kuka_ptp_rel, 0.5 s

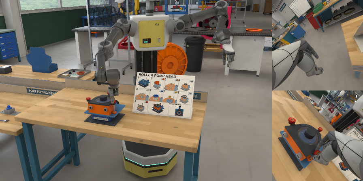R joints 63 40 -66 26 -93 111 4, 634 -387 1012, 0 -1 -100, -99 12 0, 10, tips 16 32 134, 18 67 135, 7 49 68, -11 46 60. L joints 3 112 -36 131 39 -28 74, 487 475 1160, 0 0 -100, -100 0 0, 24, tips 14 -23 134, 16 -79 135, 7 -47 80, -11 -44 72. Torso joints 918. Base. Camera 2111 -486 1638, -92 16 -35, 18 98 -2

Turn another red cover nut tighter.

R: PTP_REL {A1 0.01, A2 0.01, A3 -0.23, A4 -0.23, A5 -0.22, A6 0.06, A7 -0.30}
R: GRIP(0.0)
L: PTP_REL {A1 -0.04, A2 0.10, A3 -0.08, A4 -0.01, A5 -0.16, A6 0.16, A7 0.17}
L: GRIP(24.2)
